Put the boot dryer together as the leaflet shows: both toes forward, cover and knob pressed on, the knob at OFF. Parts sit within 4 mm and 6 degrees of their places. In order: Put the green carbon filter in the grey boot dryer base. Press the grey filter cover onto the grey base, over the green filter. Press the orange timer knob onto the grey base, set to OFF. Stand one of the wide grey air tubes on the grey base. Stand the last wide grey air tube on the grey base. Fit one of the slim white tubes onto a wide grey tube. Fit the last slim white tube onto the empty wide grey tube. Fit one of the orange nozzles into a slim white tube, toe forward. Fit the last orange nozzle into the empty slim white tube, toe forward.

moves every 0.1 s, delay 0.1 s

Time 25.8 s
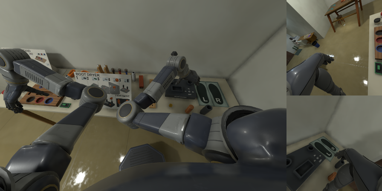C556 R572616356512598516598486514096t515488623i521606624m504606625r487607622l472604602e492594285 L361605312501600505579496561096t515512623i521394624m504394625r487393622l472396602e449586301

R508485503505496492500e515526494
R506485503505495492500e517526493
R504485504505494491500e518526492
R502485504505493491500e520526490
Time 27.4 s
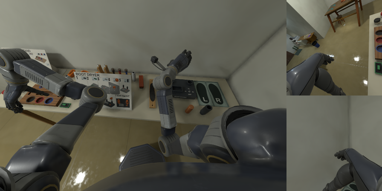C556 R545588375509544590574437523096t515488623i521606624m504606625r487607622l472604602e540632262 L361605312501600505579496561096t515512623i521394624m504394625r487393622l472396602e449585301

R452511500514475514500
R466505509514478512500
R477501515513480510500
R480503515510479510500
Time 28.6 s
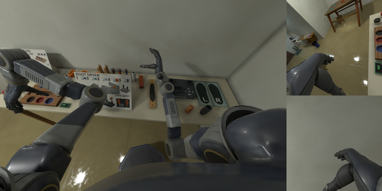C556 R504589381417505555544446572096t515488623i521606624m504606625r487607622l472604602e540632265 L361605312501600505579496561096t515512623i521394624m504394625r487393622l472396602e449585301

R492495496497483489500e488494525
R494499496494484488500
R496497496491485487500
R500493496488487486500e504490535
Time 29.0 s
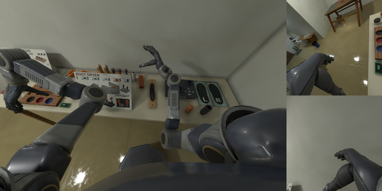C556 R500588379408523532515446583096t515488623i521606624m504606625r487607622l472604602e536628276 L361605312501600505579496561096t515512623i521394624m504394625r487393622l472396602e449585301

R504489496486492486500e514489535
R510490497486497486500e519489532
R514493497487502487500e522491526
R514498497488505489500e524494517
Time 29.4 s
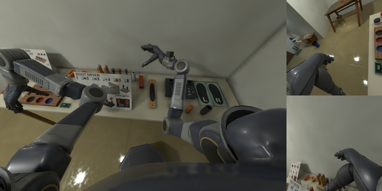C556 R503585378413547516497463593096t515488623i521606624m504606625r487607622l472604602e544624290 L361605312501600505579496561096t515512623i521394624m504394625r487393622l472396602e449586301

R513501496490507492500e525496510
R512504495491508493500e525497505
R513506494492509493500e524498503
R514507494493510494500e523497501
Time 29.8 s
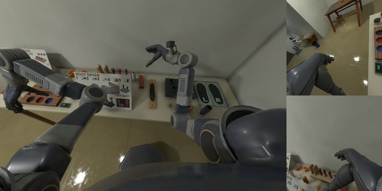C556 R509587376422560517504478597096t515488623i521606624m504606625r487607622l472604602e555623292 L361605312501600505579496561096t515512623i521394624m504394625r487393622l472396602e449586301

R514509494493510494500e523497500
R515510495493510494500e523496500
R515511494493510495500e522497498
R516512494494511496500e522497497
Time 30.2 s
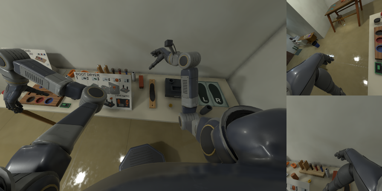C556 R516592375431569522519488597096t515488623i521606624m504606625r487607622l472604602e565622291 L361605312501600505579496561096t515512623i521394624m504394625r487393622l472396602e449585301

R516512493495511496500e521497496
R516512493495511496500e519496495
R516512493495510497500e518496495
R515511492496510497500e517497495
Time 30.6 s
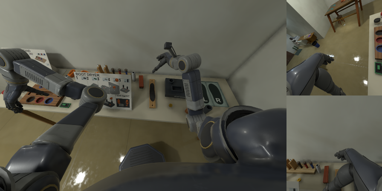C556 R523598372440575527535494594096t515488623i521606624m504606625r487607622l472604602e573621289 L361605312501600505579496561096t515512623i521394624m504394625r487393622l472396602e449586301

R515511492496510497500e516497494
R514511492497509498500e515496494
R513510492497509498500e514497493
R513509492497509498500e512497494
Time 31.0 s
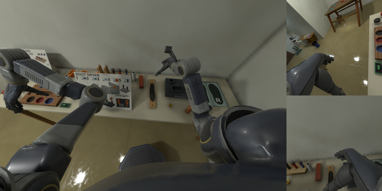C556 R530603369447578531548498588096t515488623i521606624m504606625r487607622l472604602e580620285 L361605312501600505579496561096t515512623i521394624m504394625r487393622l472396602e449585301

R512509493498508498500e512497494
R511509493498507499500e511498494
R510507493498506499500e509498495
R509506493499506499500e508498495
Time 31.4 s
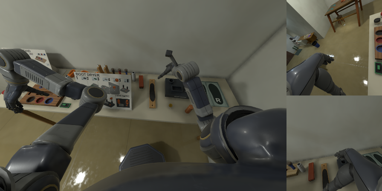C556 R535607367452581535558499581096t515488623i521606624m504606625r487607622l472604602e584619282 L361605312501600505579496561096t515512623i521394624m504394625r487393622l472396602e449586301

R508505494499505499500e508498496
R507504494499504500500e506498497
R505504495499504500500e505498497
R504504495e504498498
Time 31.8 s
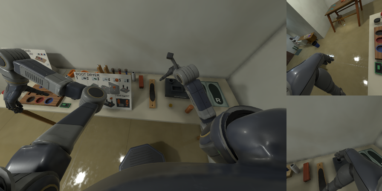C556 R539610365455581537564500577096t515488623i521606624m504606625r487607622l472604602e587618280 L361605312501600505579496561096t515512623i521394624m504394625r487393622l472396602e449585301

R503502496500502499500e503499498
R503501497e502499500
R501500498500501500500e501499501
R500500499e500499501
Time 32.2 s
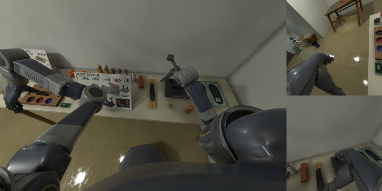C556 R540611364457582538567500575096t515488623i521606624m504606625r487607622l472604602e588618279 L361605312501600505579496561096t515512623i521394624m504394625r487393622l472396602e449585301

hold
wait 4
R500499498
hold
R500499498
